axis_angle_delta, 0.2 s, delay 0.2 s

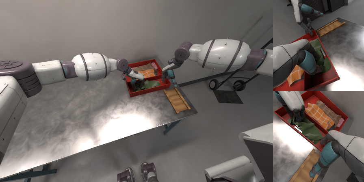R 569 -375 105, -50 -5 -86, 84 18 -50, 83, tips 21 -14 152, 22 126 154, 9 54 93. L 633 -149 46, -11 3 -99, -5 100 4, 12, tips 21 -35 153, 23 -81 155, 9 -54 93. Base. Head -14 54. Camera 164 -18 673, 56 -14 -81, -25 -97 0

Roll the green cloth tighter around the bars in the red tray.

right position: 0.0 0.0 0.0; gripper: 8.3; thumb: 0.0 0.0 0.0; index: 0.0 0.3 -0.1; middle: 0.0 0.0 0.0
left position: 0.0 0.0 0.4; gripper: 1.2; thumb: 0.0 0.0 0.0; index: 0.0 0.0 0.0; middle: 0.0 0.0 0.0
base: 0.0 0.0 0.0
head: 0.1 0.0
